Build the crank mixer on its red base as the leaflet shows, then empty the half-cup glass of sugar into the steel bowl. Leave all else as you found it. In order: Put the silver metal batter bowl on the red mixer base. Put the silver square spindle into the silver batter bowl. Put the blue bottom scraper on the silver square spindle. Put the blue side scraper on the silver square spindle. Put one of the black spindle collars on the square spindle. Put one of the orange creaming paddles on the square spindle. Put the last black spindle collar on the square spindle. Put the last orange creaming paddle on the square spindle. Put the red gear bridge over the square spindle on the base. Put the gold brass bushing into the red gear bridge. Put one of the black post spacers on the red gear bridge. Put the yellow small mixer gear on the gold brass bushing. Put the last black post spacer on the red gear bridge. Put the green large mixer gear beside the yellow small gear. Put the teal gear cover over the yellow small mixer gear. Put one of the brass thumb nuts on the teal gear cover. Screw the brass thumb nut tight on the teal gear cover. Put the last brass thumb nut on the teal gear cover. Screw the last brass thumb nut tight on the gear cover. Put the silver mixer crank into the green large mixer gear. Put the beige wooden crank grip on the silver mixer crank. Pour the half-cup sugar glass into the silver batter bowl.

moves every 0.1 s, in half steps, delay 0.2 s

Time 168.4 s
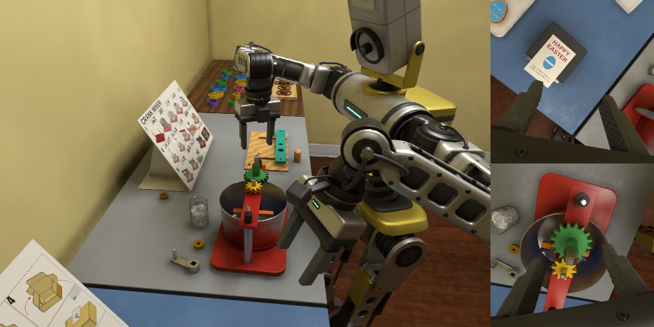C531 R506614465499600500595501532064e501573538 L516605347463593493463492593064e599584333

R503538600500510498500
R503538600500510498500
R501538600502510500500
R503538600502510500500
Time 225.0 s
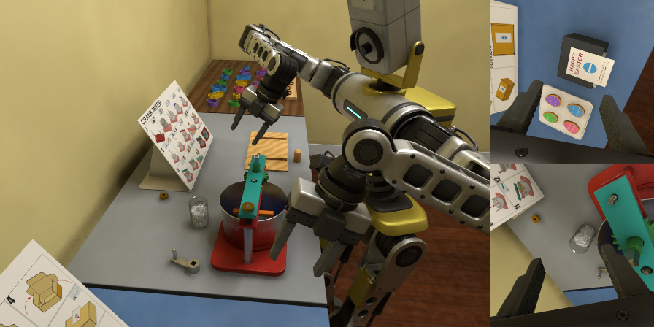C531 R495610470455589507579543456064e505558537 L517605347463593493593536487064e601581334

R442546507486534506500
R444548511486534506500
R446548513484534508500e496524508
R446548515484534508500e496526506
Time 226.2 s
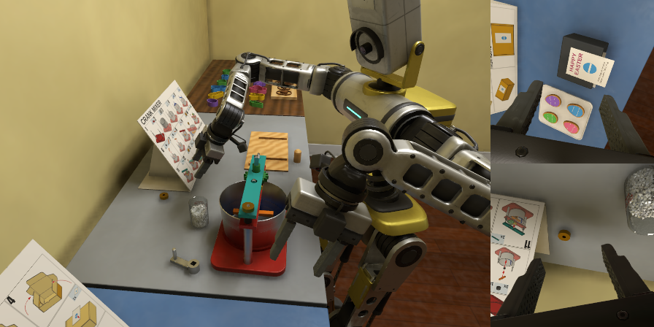C531 R457643478451586516511524404064e500582538 L517605347463593493593535487064e601581334

R448548519484534510500
R448548517484534510500
R450548519484532510500
R452546519484530510500
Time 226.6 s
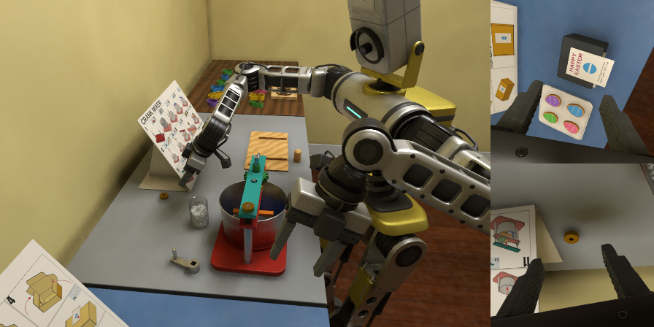C531 R446654482449584518485512402064e500590537 L517605347463593493593535487064e601581334

R458540516486526508500
R468530510490520508500
R484514506
R496504502498502502500
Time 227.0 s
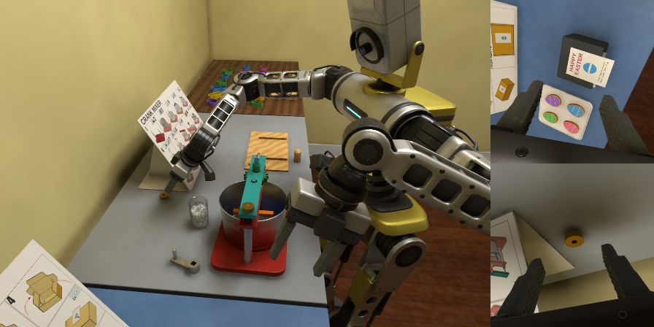C531 R437663485448583520465501406064e499596535 L517605347463593493593535487064e601581334

hold
hold
R492506494500508500484
R482514490500518500500
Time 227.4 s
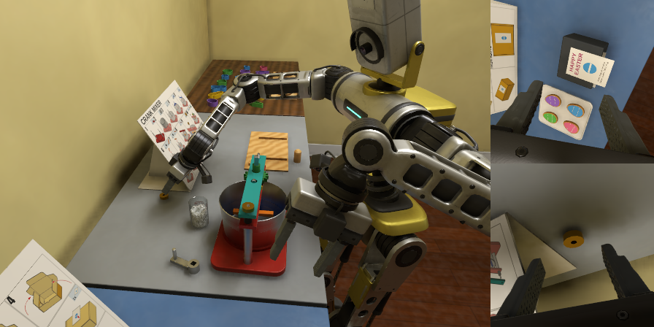C531 R436663486447583520464499407064e500596535 L517605347463593493593535487064e601581334

R476528498500526498500
R478536510502528498500
R482534514502526500500
R486528514500520500500
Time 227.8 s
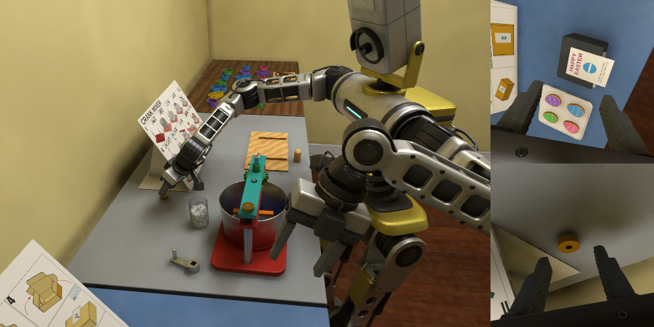C531 R432668485452583527451500413048e498599528 L517605347463593493593535487064e601581334

R488526512
R488524510
R492514506
R498502502500500502500
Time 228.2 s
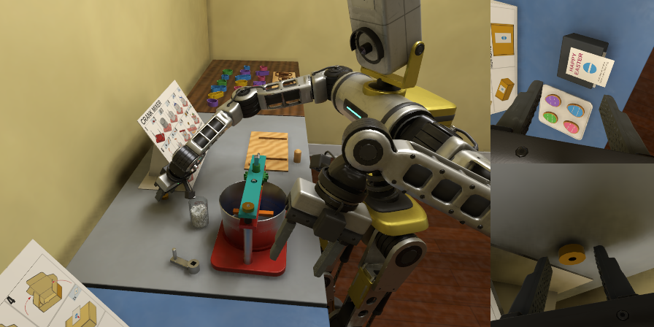C531 R429675488455583533441500419048e499604520 L517605347463593493593535487064e601581334

R500500500
hold
R500500500
R500500500500500500460
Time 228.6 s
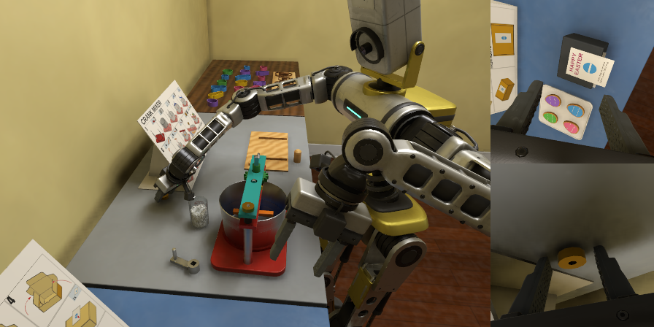C531 R428675488455583533441500419048e499605520 L517605347463593493593535487064e601581334

R500500500500500500460
R500500500500500500460
R500500500500500500490
R502496500500500500490
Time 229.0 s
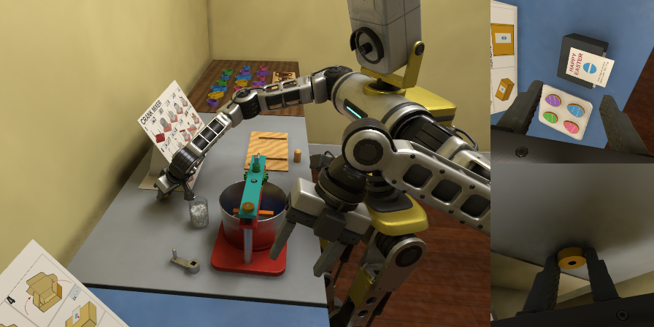C531 R428675488455583533441500419029e499605520 L517605347463593493593535487064e601581334

R506476494500500500490
R514458490
R534458486e496470522
R554474487e498476526
